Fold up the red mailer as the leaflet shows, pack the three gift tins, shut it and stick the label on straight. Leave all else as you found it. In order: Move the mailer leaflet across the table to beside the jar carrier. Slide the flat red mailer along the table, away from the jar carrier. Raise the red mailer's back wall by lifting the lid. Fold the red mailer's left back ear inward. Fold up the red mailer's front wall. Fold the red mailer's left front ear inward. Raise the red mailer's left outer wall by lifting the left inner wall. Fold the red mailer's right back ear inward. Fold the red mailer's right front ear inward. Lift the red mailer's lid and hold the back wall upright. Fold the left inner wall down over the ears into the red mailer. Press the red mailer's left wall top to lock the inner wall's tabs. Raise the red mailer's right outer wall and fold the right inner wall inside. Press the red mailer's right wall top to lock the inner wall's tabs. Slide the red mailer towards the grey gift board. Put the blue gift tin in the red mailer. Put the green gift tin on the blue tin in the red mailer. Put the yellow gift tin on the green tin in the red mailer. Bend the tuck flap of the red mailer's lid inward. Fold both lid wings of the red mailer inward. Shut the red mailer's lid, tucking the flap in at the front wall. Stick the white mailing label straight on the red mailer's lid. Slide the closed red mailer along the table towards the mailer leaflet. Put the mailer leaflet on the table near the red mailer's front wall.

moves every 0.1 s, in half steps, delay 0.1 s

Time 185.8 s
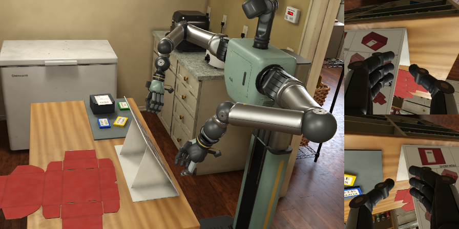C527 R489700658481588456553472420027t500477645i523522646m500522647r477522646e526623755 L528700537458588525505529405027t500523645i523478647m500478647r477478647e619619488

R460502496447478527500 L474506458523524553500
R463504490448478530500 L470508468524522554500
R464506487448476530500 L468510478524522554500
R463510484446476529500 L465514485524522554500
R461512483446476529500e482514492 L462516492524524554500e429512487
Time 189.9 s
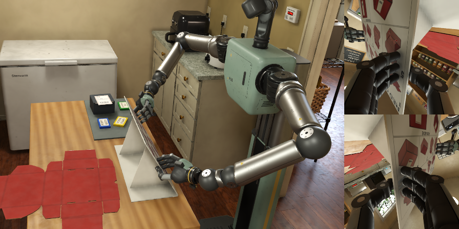C527 R477702639480527406587460470011t500481645i523507647m500509647r477507647e530637757 L508703543429527565447541426006t500513645i523489647m500489647r477489647e620634488

Rt500507498i500498498m500495498r500498498 Lt500482490
Rt500506498m500496499 Lt500482491i500511496m500511496
Rt500506498i500497499r500497499 Li500511495
Rt500507498i500497499m500496499r500496499
Rt500508497i500496498m500496498
Rm500495498
Rt500509497i500495498m500494498r500496498
Rt500510496r500495498
Rt500511496
Rt500512495i500495498m500493497r500495498
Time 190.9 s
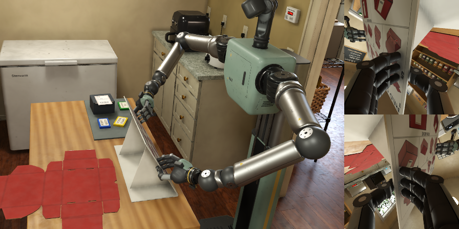C527 R477702638481527406587460471003t500484644i523505646m500505646r477505646e529637756 L508703543430526566446541426003t500511644i523490646m500490646r477490646e620634488

R503498503 L504498500
Rt500513494i500494498m500492496r500494497
hold
Rt500515494m500491496r500493497
hold
R497482501t500517493i500493497m500490495r500492497 L496482498
R487448499 L486450496
R476424496t500518491i500492496m500489494r500491496 L476424494
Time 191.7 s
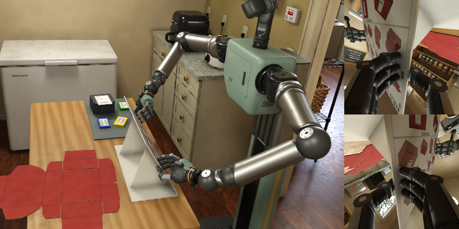C527 R477701638481527406587459471002t500485644i523505646m500505646r477505646e530637757 L508702543430527566446541426003t500511644i523490646m500490646r477490646e620634488

R467420495 L466418492
R457424492 L456424490
R446430489e478476486 L446432488
R436446487e468482478 L437446484
R426466485e458490466 L426466481
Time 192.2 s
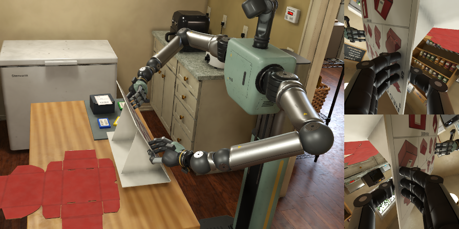C527 R467681636481526405587459471002t500485644i523505646m500505646r477505646e529631757 L497683541430527566446541426003t500511644i523490646m500490646r477490646e619630488

R420486483e451500457 L419486480
R417496481 L417494479
R417500481 L417498479
R416498483 L417498479
R418498484 L418498482
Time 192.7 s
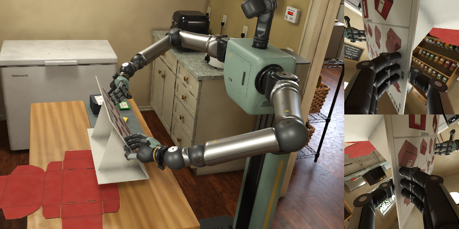C527 R444677631481526405587459472002t500485644i523505646m500505646r477505646e516631745 L475679536430527566446541427003t500511644i523490646m500490646r477490646e600630490

R418498482 L419496480
R418498482 L417496479e418510532
R418498482 L417498479e411512540
R434496487 L435498485e428514536
R468496493 L468496493e465510520
